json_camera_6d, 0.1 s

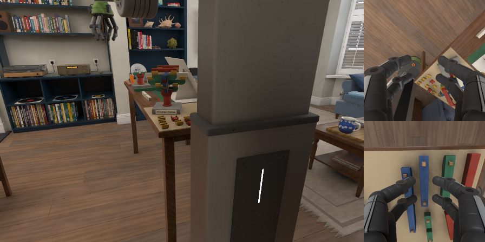R 492 -129 1216, 1 95 32, 34 30 -89, 28, tips 18 -22 146, 18 22 146, -18 22 146, -18 -22 146. L -360 -394 1014, 1 95 33, 51 -28 81, 44, tips 18 30 146, 18 -30 147, -18 -30 147, -18 30 147. Base. Camera 1158, -1 -94 -33
{"right": {"position": [0.492, -0.129, 1.216], "rotation": [0.939, -0.119, 0.322, 0.344, 0.300, -0.890], "gripper": 0.028, "thumb": [0.018, -0.022, 0.146], "index": [0.018, 0.022, 0.146], "middle": [-0.018, 0.022, 0.146], "ring": [-0.018, -0.022, 0.146]}, "left": {"position": [-0.360, -0.394, 1.014], "rotation": [-0.859, -0.163, 0.486, 0.513, -0.284, 0.810], "gripper": 0.044, "thumb": [0.018, 0.030, 0.146], "index": [0.018, -0.030, 0.147], "middle": [-0.018, -0.030, 0.147], "ring": [-0.018, 0.030, 0.147]}, "base": [0.000, 0.000, 0.000]}

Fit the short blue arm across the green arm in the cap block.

{"right": {"position": [0.492, -0.125, 1.217], "rotation": [0.939, -0.119, 0.322, 0.343, 0.300, -0.890], "gripper": 0.028, "thumb": [0.018, -0.021, 0.147], "index": [0.018, 0.022, 0.146], "middle": [-0.018, 0.022, 0.147], "ring": [-0.018, -0.021, 0.146]}, "left": {"position": [-0.360, -0.394, 1.014], "rotation": [-0.859, -0.162, 0.486, 0.513, -0.284, 0.810], "gripper": 0.044, "thumb": [0.018, 0.030, 0.146], "index": [0.018, -0.030, 0.147], "middle": [-0.018, -0.030, 0.147], "ring": [-0.018, 0.030, 0.147]}, "base": [0.000, 0.000, 0.000]}
